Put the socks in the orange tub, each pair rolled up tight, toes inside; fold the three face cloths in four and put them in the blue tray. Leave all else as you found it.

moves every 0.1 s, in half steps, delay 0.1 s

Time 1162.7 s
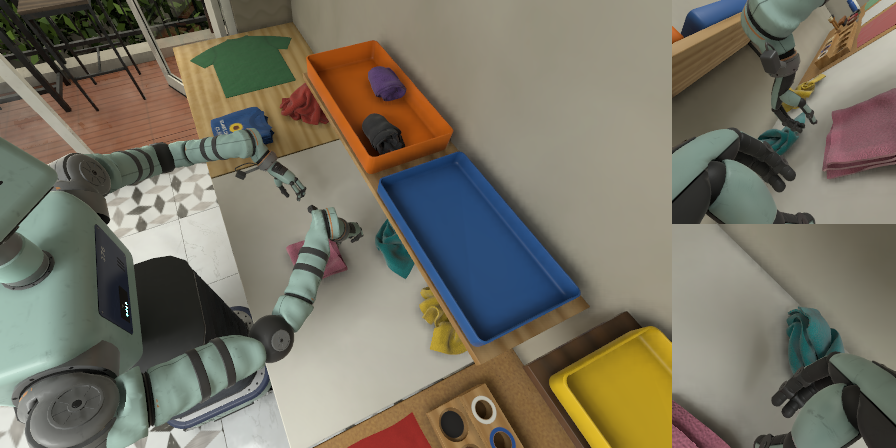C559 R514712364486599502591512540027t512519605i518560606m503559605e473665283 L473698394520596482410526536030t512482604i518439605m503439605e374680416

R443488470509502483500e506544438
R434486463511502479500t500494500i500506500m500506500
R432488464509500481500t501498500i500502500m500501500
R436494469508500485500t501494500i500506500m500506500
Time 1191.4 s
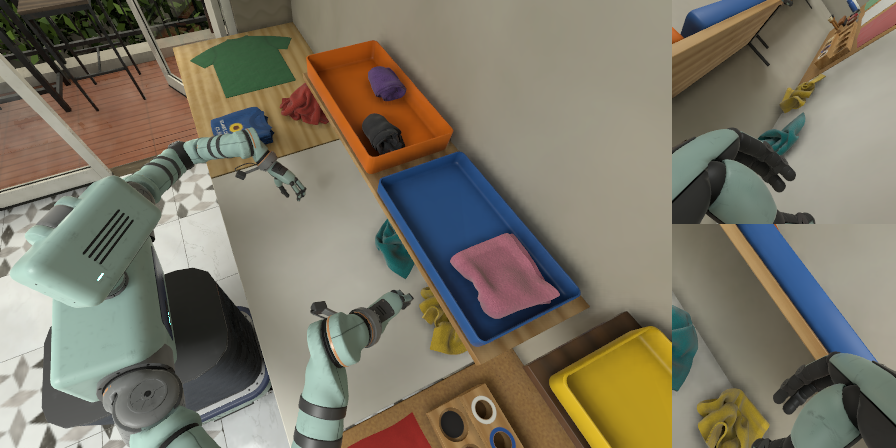C559 R535663297529595511575470559034t513516604i518562605m504563605e485647208 L473698394520596482410526536030t512482604i518439605m503439605e380693430

R496574528490478498500t500501500i500499500m500499500
R495574527492478497500t500505500i500497500m500498500
R495572527492478497500t500499500i500500501m499500500
R504564531492480497500m499500500
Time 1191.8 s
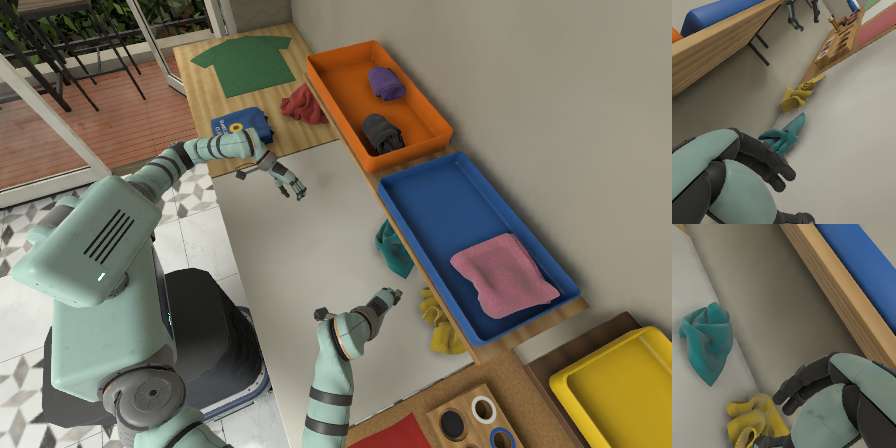C559 R534680304529595509563473573029t513519604i518561605m504561605e487655211 L473698394520596482410525536030t512482604i518439605m503439605e380693430

R517554536492480497500t500498500m500501500
R521552538493480498500i500500499m501500500
R521552538493482498500i500499499
R521550538492482497500
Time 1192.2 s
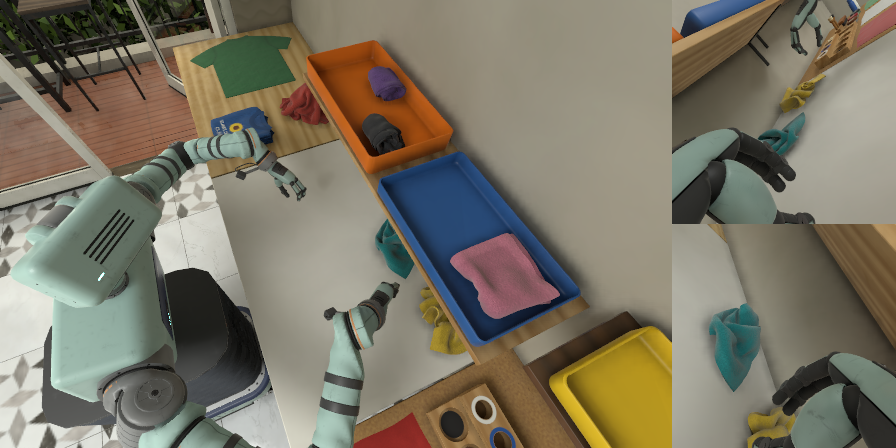C559 R538693311529595508551477583031t513517604i518561605m504562605e491663217 L473698394520596482410525536030t512482604i518439605m503439605e380693430

R521550538493482495500
R521550538493480495500t500504500i500498500m500499500
R522550539493480495500t500501500i500500501
R530542548493480495500t500504500i500498500m500498500
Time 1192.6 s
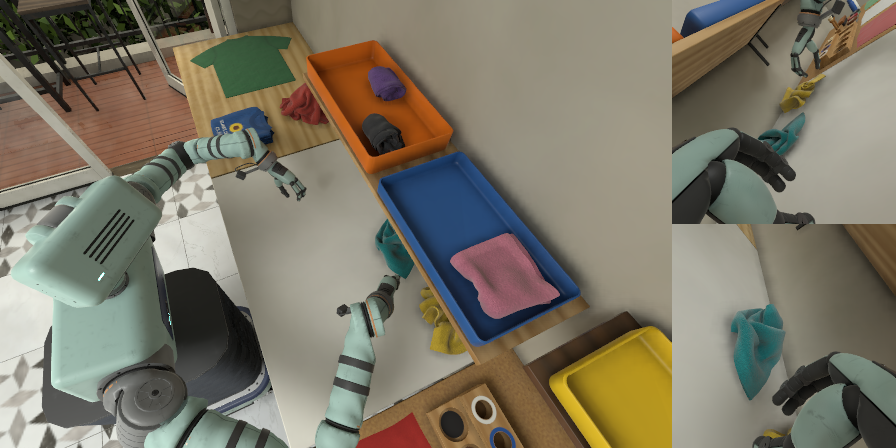C559 R543705320531595506538482591029t513519604i518560605m504561605e495670226 L473698394520596482410525536030t512482604i518439605m503439605e380693430

R538536560492478494500t500499500i500501500m499500500
R542532567492478494500
R544532569493478495500m500501500
R545532567493476495500
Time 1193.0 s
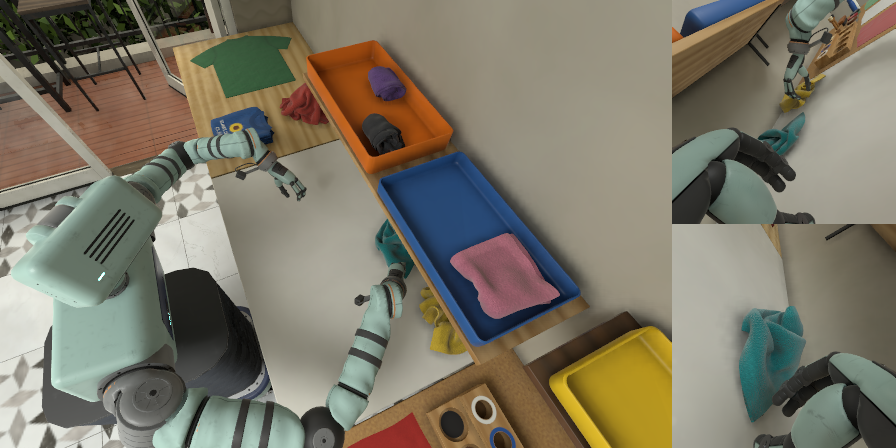C559 R552714333533594506521487597029t513519604i518560605m503560605e498675242 L473698394520596482410525536030t512482604i518439605m503439605e380693430

R541528563495478494500 L499496499
R522516539496488496500
R505502512
R499494499500500497500
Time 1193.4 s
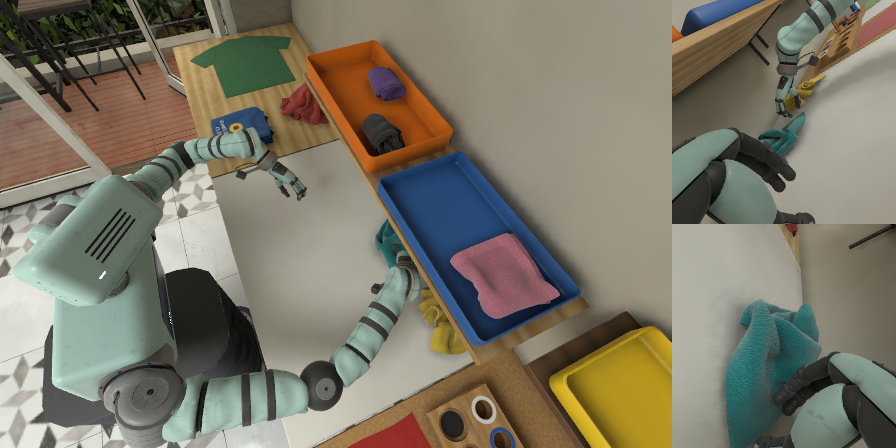C559 R560720345534594506508491599030t513519604i518561605m504561605e497678262 L473698395520596482410525536030t512482604i518439605m503439605e380692430

hold
R497498497
R499504499499498501500i500499500m500499500
R499508501497496500500i499500500m499500500
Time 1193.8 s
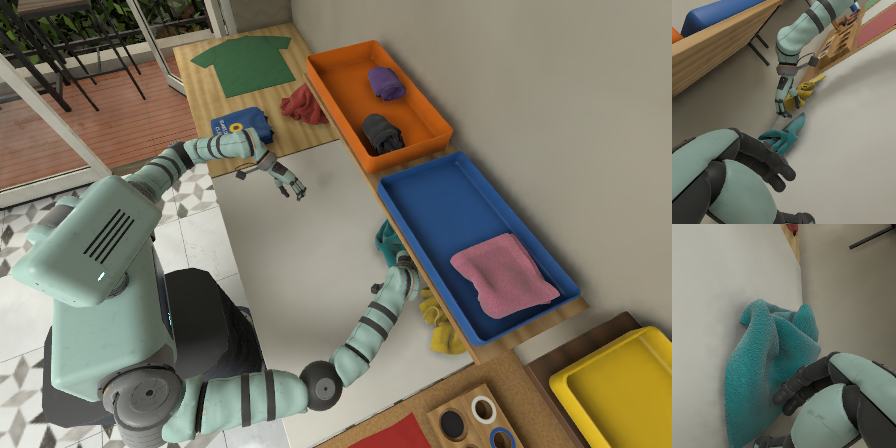C559 R560720344535594506508491599030t513518604i518561605m504561605e497678263 L473698394520596482410525536030t512482604i518439605m503439605e380693430

R497510503496496498500t500504500i500497500m500499500
R497510500494496500500t500501500i500499500
R497510500496496498500t500504500i500497500m500498500
R496510498t500499500i500501500m500499500
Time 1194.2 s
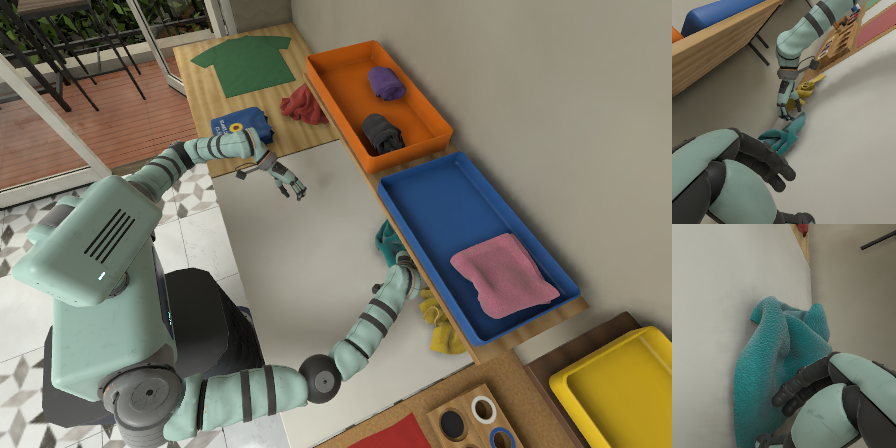C559 R560723345534594504505494600026t513520604i518559605m504560605e497678266 L473698394520596482410526536030t512482604i518439605m503439605e380693430

R497510497500500500500i500501500
R497508497m500501500
R497504497
Rt500499500
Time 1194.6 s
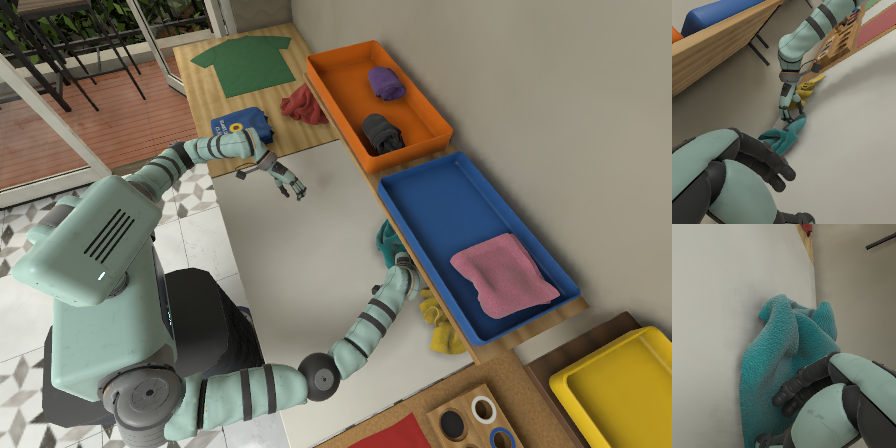C559 R560725345535594504504495600026t513520604i518559605m503559605e496679267 L473698394520596482410526536030t512482604i518439605m503439605e380693430

R497500497
Rt500498501
Rt500500501i500498500m500498500
Rt501507499i500496499m500497499
Rt502516496i500490498m500494499
Rt502520494i500487497m500493498
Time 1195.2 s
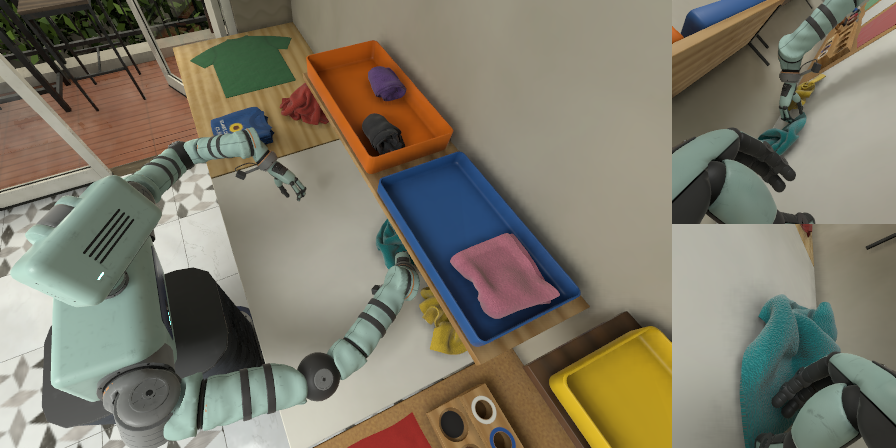C559 R560725345535594504504495600022t513523604i517557605m503558605e496679267 L473698394520596482410526536030t512482604i518439605m503439605e380693430

hold
R497498500t501509497i500493498m500495499
Rt500506498i500495498m500496499
Rt500506498i500495498m500495499
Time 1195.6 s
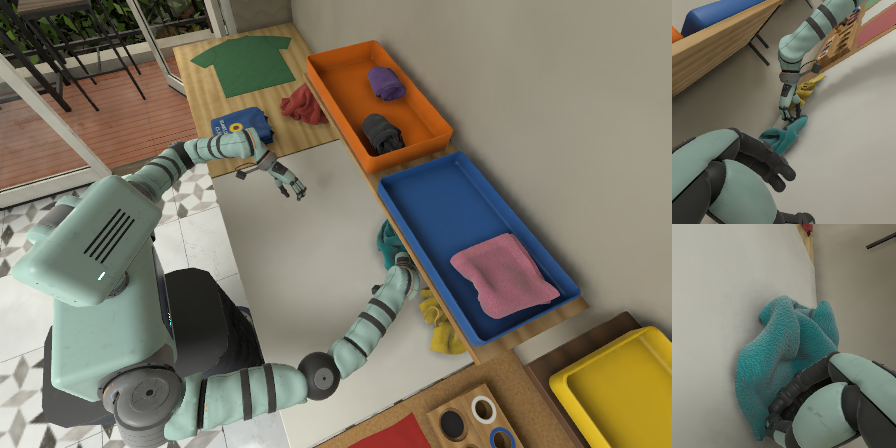C559 R560726346535594503504495600001t514537600i517547603m503552604e496679267 L473698394520596482410526536030t512482604i518439605m503439605e380693430

Rt500507498i500495499
Rt501506498i500494499m500496499
R497498500t501507497
Rt501508496i499492497m500496499
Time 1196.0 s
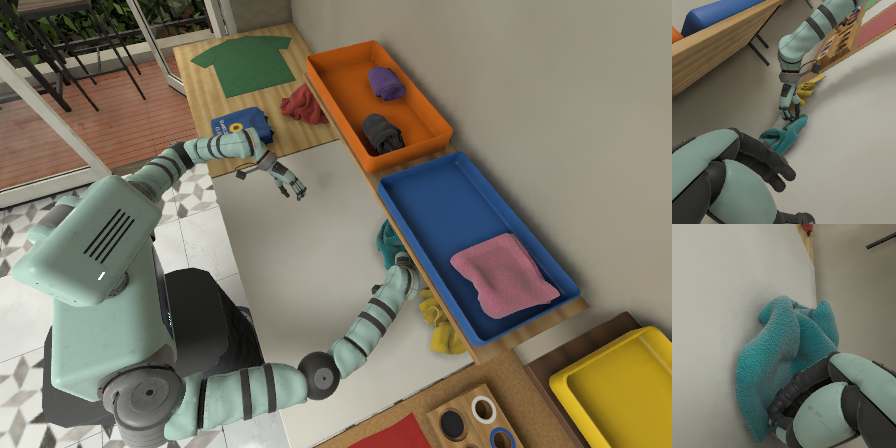C559 R560726346535594503504495600000t513539600i518546603m503548603e496679267 L473698394520596482410526536030t512482604i518439605m503439605e380693430

Rt501508497
Rt502507498i499493498
Rt502506498i500494498m500499500
Rt502504499i500495499m500500501
Rt502501500i500497499
hold
Rt502508497i499493497m500498499
Rt502511496i499492497m501497499
Rt503512495i499491496
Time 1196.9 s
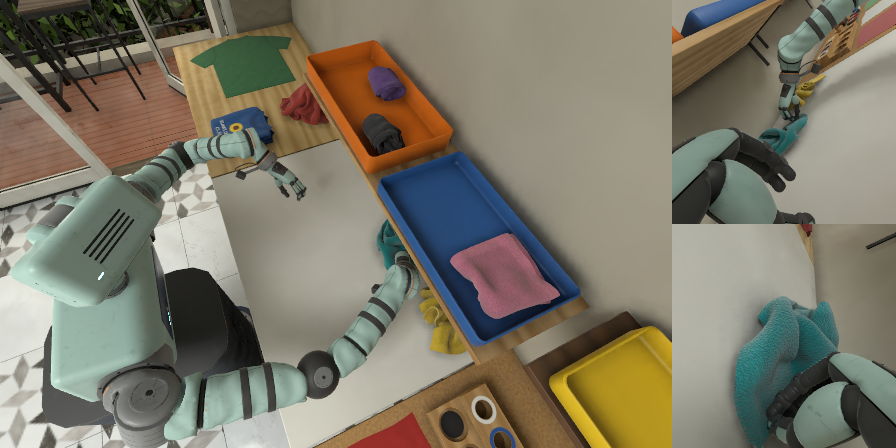C559 R560725346535594504504495600000t512539601i517545604m503545603e496679268 L473698394520596482410526536030t512482604i518439605m503439605e380693430

Rm500497499
Rt503512495i500490496
Rm500497499
hold
R497498497i499489496m501496499
Rt503512494
hold
Ri497490495m500496498
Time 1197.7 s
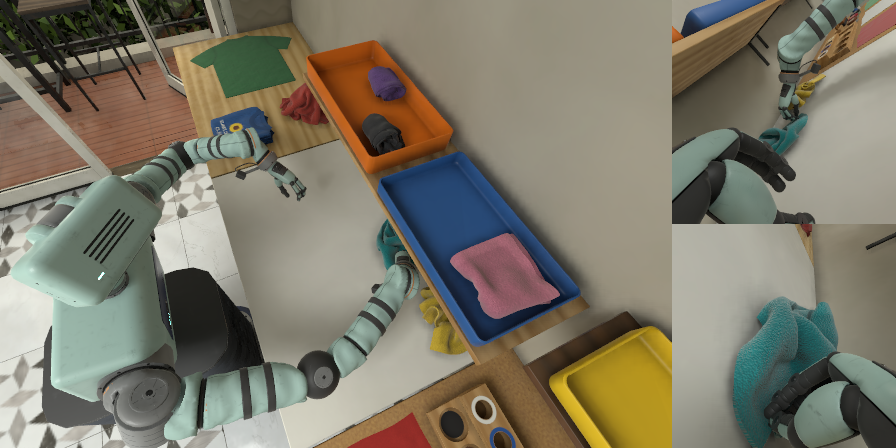C559 R560725346535594504504495600000t512541601i520543604m504544604e496679268 L473698394520596482410526536030t512482604i518439605m503439605e380693430

hold
Rm500496498
R497490494503502500500i499489495
R495480491504504499500
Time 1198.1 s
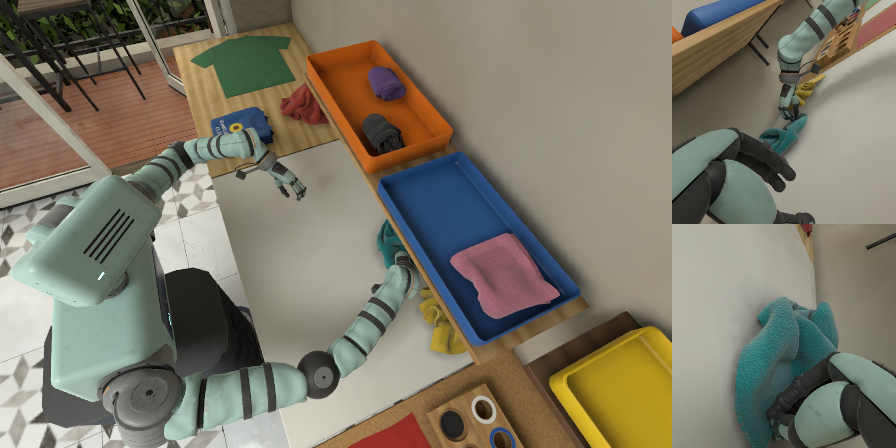C559 R560725346535594504504494600000t511541601i517544604m504544604e496679268 L473698394520596482410526536030t512482604i518439605m503439605e380693430

R492476491504506499500
R491474490506506500500
R486468488506508503500
R479462486507512505500
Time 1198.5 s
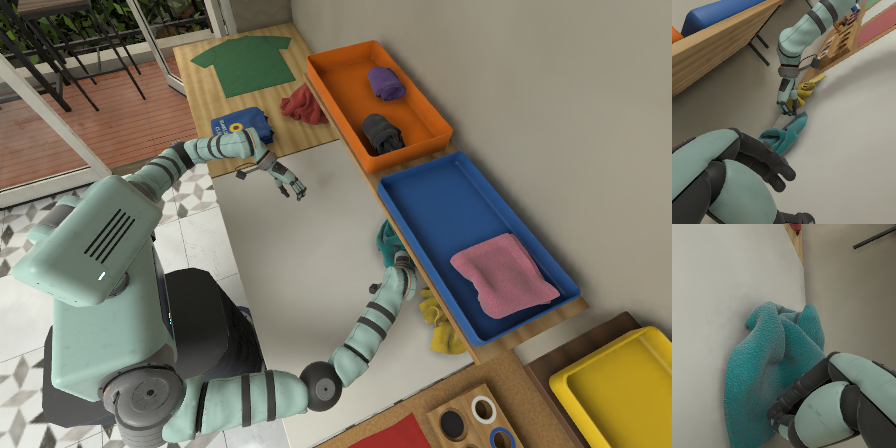C559 R558721345535594506509491599000t511541601i516545605m504544604e497679262 L473698394520596482410526536030t512482604i518439605m503439605e380693430

R478460485507514505500
R479458486505514506500
R479458486505514506500t503506498i501492497m500498499
R479462486505514506500t502497501i502499500m499501501
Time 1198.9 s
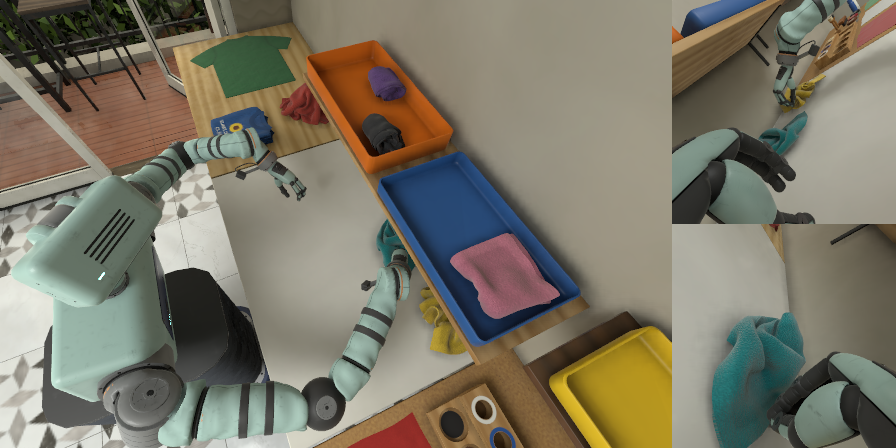C559 R554712342532595506520487597000t511541601i516545605m504544604e499675255 L473698394520596482410526536030t512482604i518439605m503439605e380693430

R486476491t501494501i502500500m499502501
Ri501500500
hold
Rt501502499i500498499m500499499
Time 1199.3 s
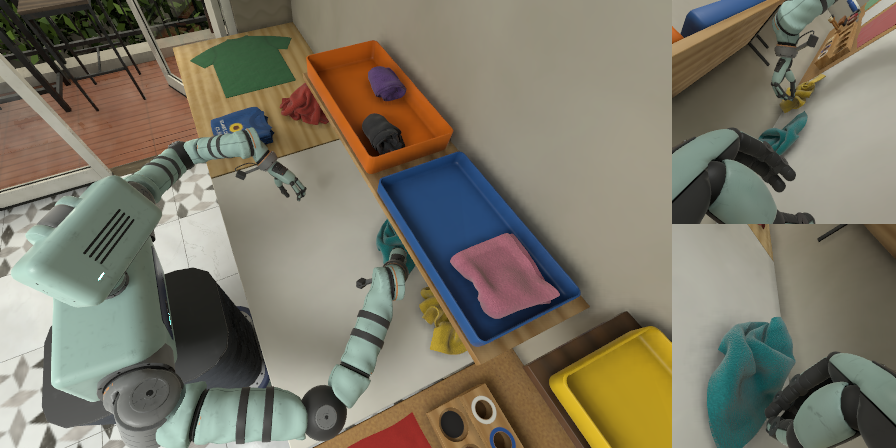C559 R552708341530595506525486596000t512536602i518545605m503546605e499673251 L473698394520596482410526536030t512482604i518439605m503439605e380693430

Rt501495502i500500501m500499501
Rt500498502i500498501m500497501
R500498500501502501500t500492502i500507501m500506501
R501504501501508507500t500494501
R504508502501510510500i499506499
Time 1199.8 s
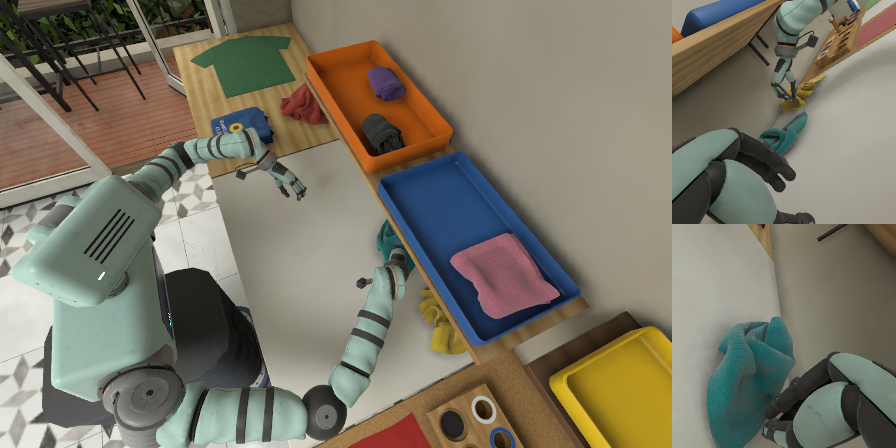C559 R552709341530595507525485596000t512532604i518545606m503545606e499673251 L473698394520596482410526536030t512482604i518439605m503439605e380693430

R504508502502510509500t501495500i500506499m501506500
R504506502502510509500
R504506502502510511500t500494500i500506500m500506500
R504508502502510511500t500496500m500504500
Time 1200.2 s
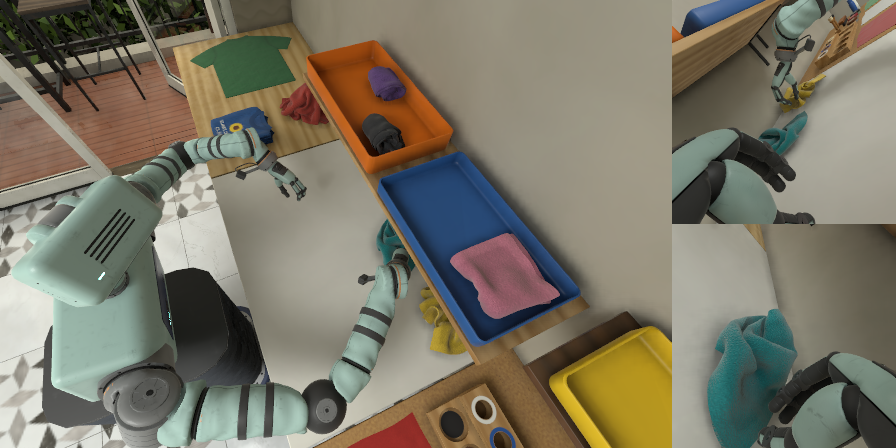C559 R553711342523597506534486593015t513526604i518553605m504553605e499674254 L473698394520596482410525536030t512482604i518439605m503439605e380693430

R504508502502510509500t500494500i500506500m500506500
R506510500502510511500i500504500
R507516502504510513500t500494500i500506500m500506500
R506520503504512513500t500496500i500503500m500503500
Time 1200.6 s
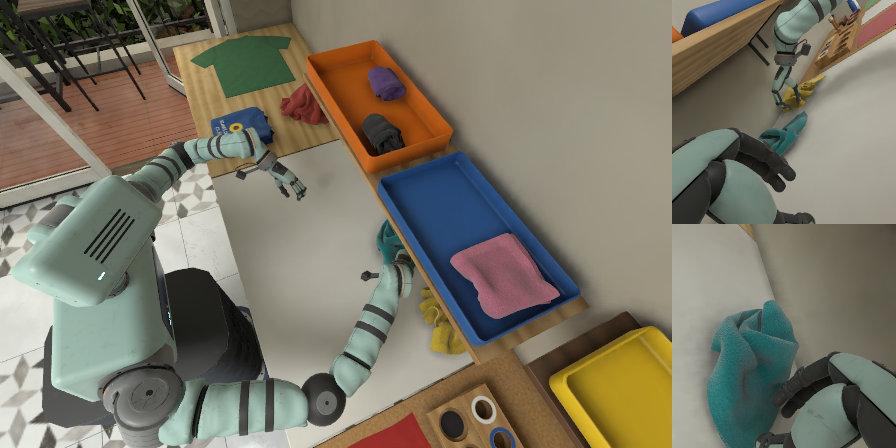C559 R555714342515599506542488590027t513520604i518559605m504559605e499674257 L473698394520596482410525536030t512482604i518439605m503439605e380693430

R506520503504512516500t500495500i500505500m500505500
R507520505504510516500t500496500
R507520505502510514500t500495500i500505500m500505500
R503518503502508511500
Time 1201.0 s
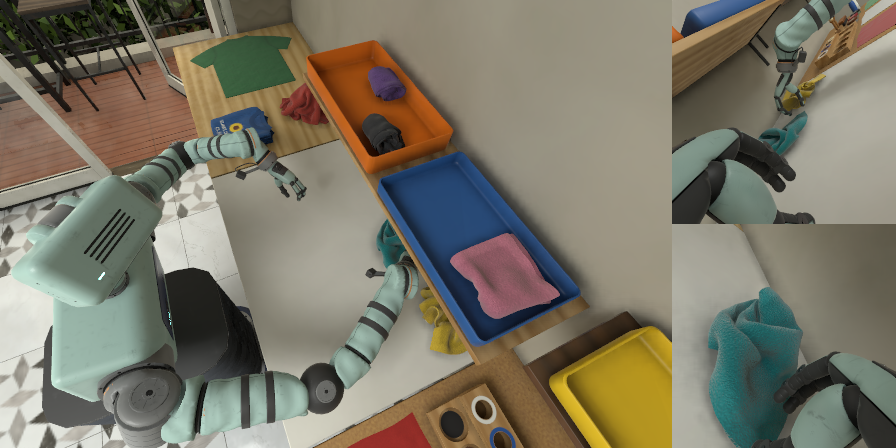C559 R556719344504600508550491586037t512515604i518564605m504564606e498676262 L473698394520596482410525536030t512482604i518439605m503439605e380693430

R500514500503504506500
R499512496
R497510497
R499510499501500501500
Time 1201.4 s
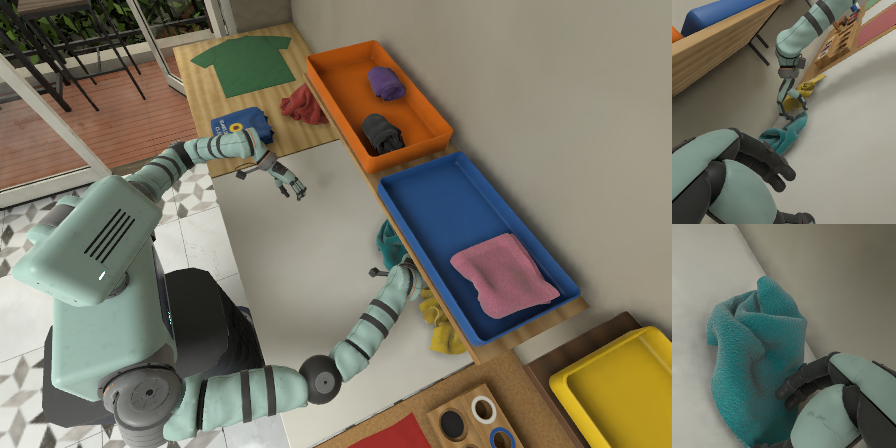C559 R557723344499600509554493584043t512511604i518567605m504568606e497678265 L473698394520596482410526536030t512482604i518439605m503439605e380693430

R499512499500500503500
R497508497
hold
hold
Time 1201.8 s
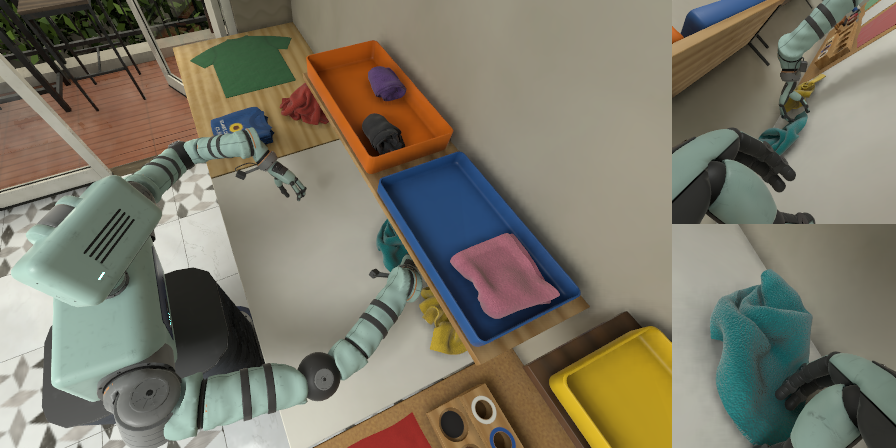C559 R557726345497600509554494584044t512511604i518568605m504568605e496679267 L473698394520596482410526536030t512482604i518439605m503439605e380693430

hold
R499502499t501502500i500499500
R499502501501500499500t501510499i500494499m500497499
R500502503t502519497i499489499m500494499
R501502504501500499500t502523495i499486498m500493499
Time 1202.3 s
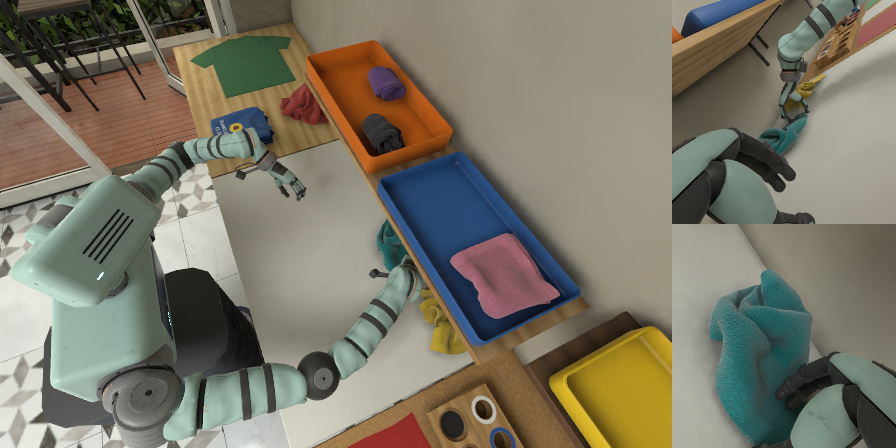C559 R557726345498600510554493584041t513513604i518566605m504567605e496679267 L473698394520596482410526536030t512482604i518439605m503439605e380693430

R501500504503500497500t501519495i500488498m500492499
R501498501t501513497i500490498m500493500
R500498500504500499500i500492498m500494499
R500498500504500499500t500506499i500492498m500495500
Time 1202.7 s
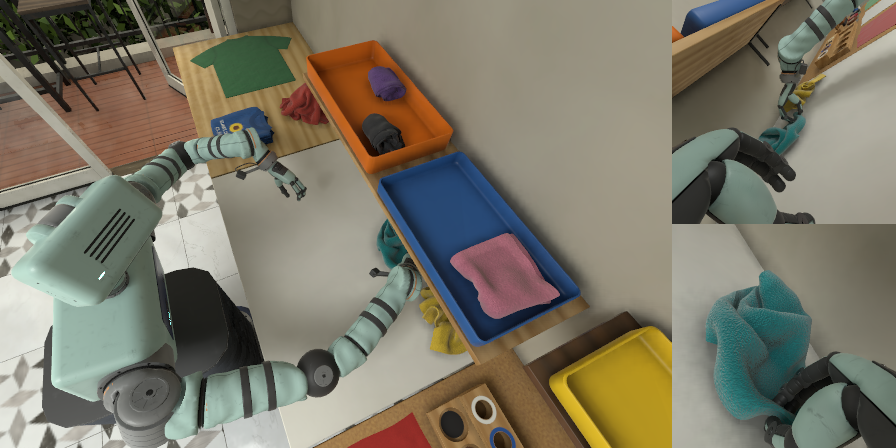C559 R558726346499599511554491584008t514535600i518553603m504558603e496679269 L473698394520596482410526536030t512482604i518439605m503439605e380693430

R500498500503500497500t500506498i500491498m500495499
R499498501504500496500t500507498m500495500
R499498501506500497500t500508497i499490497m500495499
R500498500504500499500t500509497m500495499
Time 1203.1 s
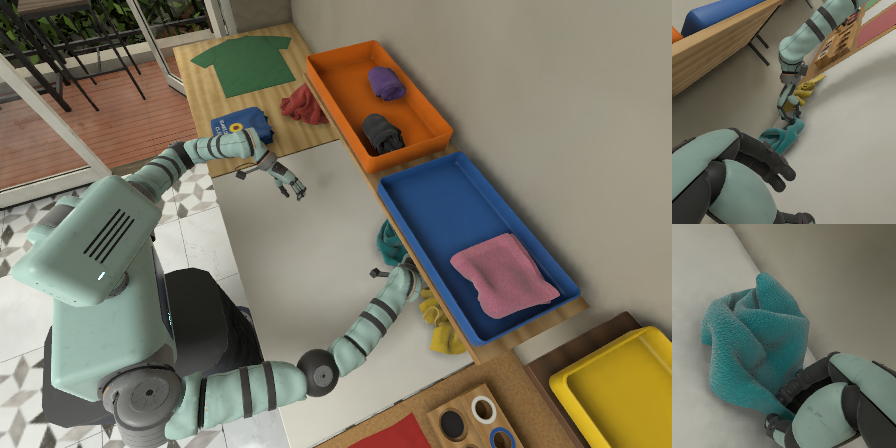C559 R559726347501599514554487583003t515536600i518551604m504553603e496680268 L473698394520596482410526536030t512482604i518439605m503439605e380693430

R500498500501500499500i499489497m500495499
hold
Rt500510496i500488496m500495499
Rt500511496
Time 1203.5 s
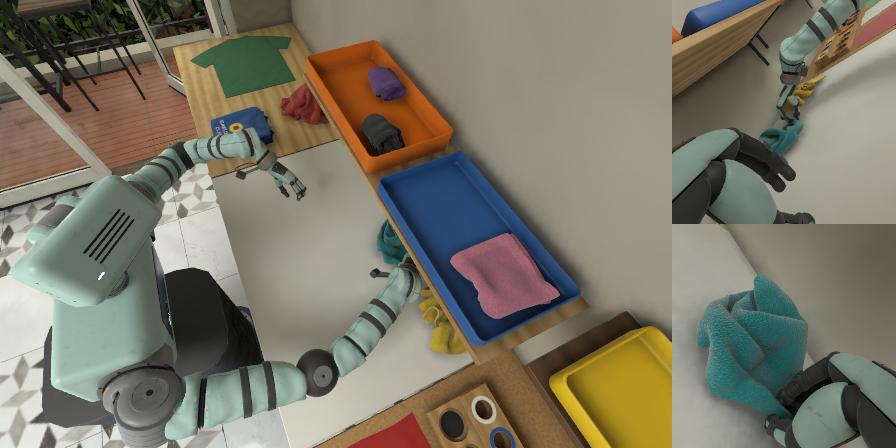C559 R559726348502599516554485583002t515537601i517551605m503551604e496680269 L473698394520596482410526536030t512482604i518439605m503439605e380693430

hold
Ri500488495m500495498
R497498500t500512495i500487495
hold
R497498500t500512495
Rm501495498
hold
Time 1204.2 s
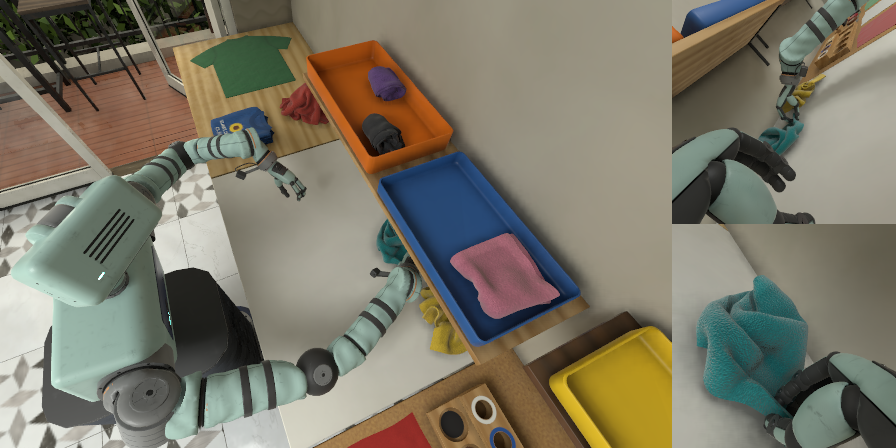C559 R559726348502599516554486583001t515537601i518551605m503550604e495680269 L473698394520596482410526536030t512482604i518439605m503439605e380693430

hold
R495486494501500499500
R492474491503502497500e507488480
R489468491m500494498
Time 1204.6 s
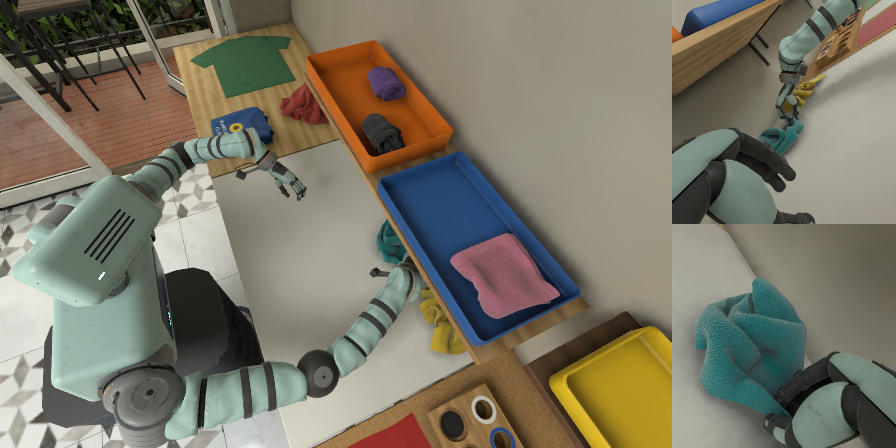C559 R559724348503599517554485583001t515537602i518551605m504551604e496680268 L473698394520596482410526536030t512482604i518439605m503439605e380693430

R488464490504502499500
R479462486506504497500
R470458482506506497500
R464456481506508497500
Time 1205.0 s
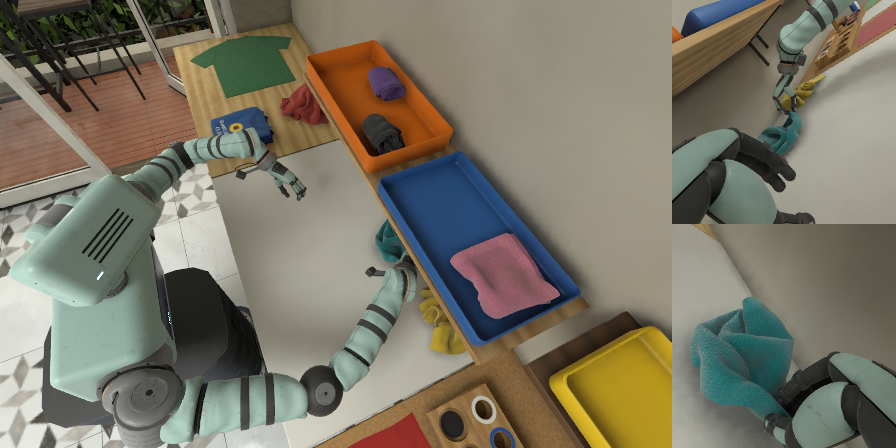C559 R556717346505598519556481581001t515537602i518551605m504550604e498677260 L473698394520596482410526536030t512482604i518439605m503439605e380692429

R461454481507508499500
R463454480506506500500
R465460483504506499500
R476476489
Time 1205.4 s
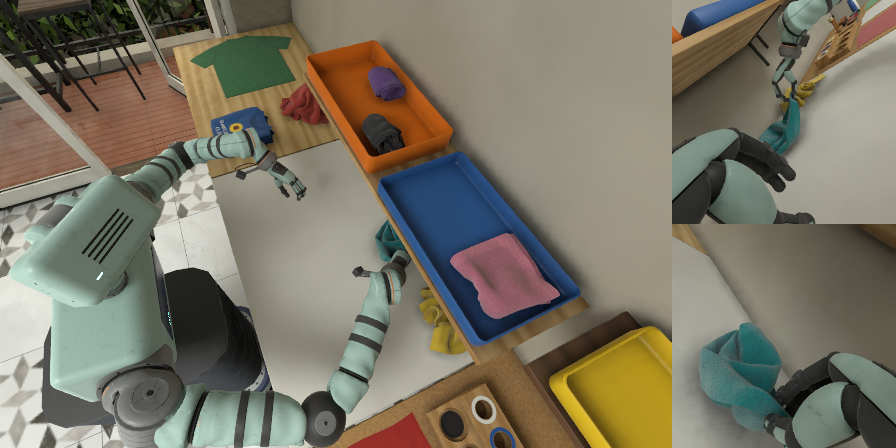C559 R548708342508597523560477577001t515537602i518551605m504550604e499674248 L473698394520596482410526536030t512482604i518439605m503439605e380692429

R492490494
R499496499501500501500
hold
hold
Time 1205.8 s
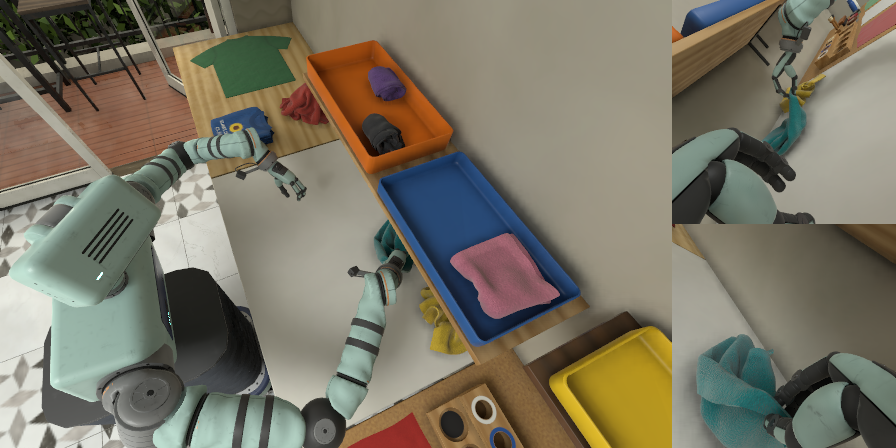C559 R547706342508597524561476576001t515537602i518551605m504550604e499673245 L473698394520596482410525536030t512482604i518439605m503439605e380692429

hold
hold
hold
hold
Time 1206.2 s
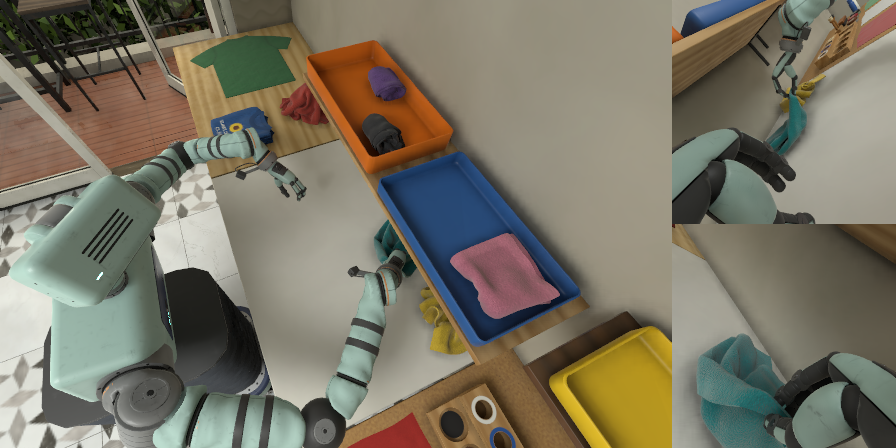C559 R547706342508597524561476576001t515537602i518551605m504550604e499673245 L473698394520596482410526536030t512482604i518439605m503439605e380692429

R494494497
R474480489501504499500
R454466479501510499500
R443460476503512500500
R440460476503510500500
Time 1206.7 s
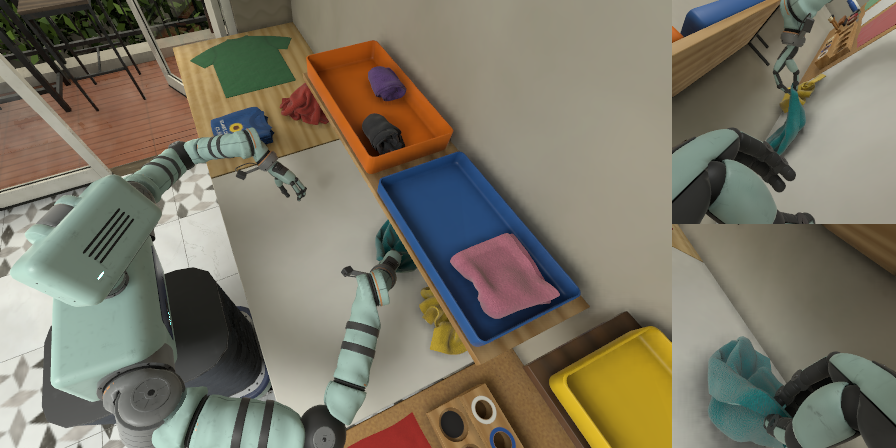C559 R542703340510596524564475573001t515537602i518551605m504550604e498672241 L473698394520596482410525536030t512482604i518439605m503439605e380692429

R442460477503510500500
R442460477503510500500
R442460477501510499500
R444458478500512500500
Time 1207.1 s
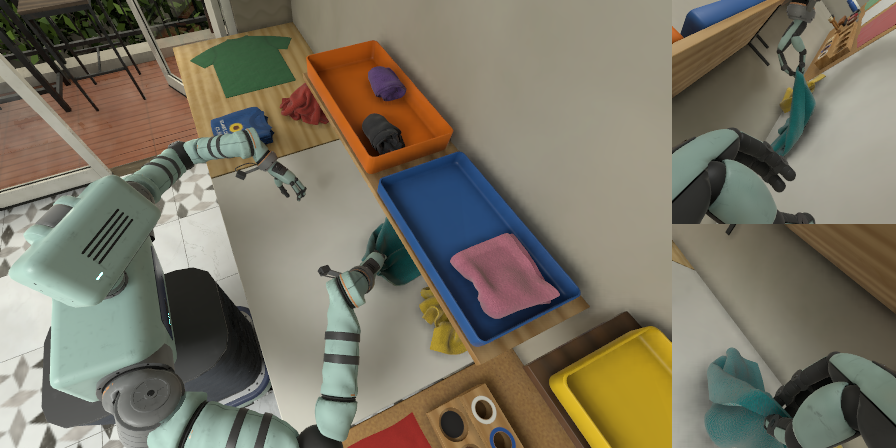C559 R529694335512596526569473567001t515537602i518551605m504550605e497668234 L473698394520596482410526536030t512482604i518439605m503439605e380692429

R453452484501512501500
R459444491501514504500t501513495
R464440493500514506500
R464440493500514506500i498487495
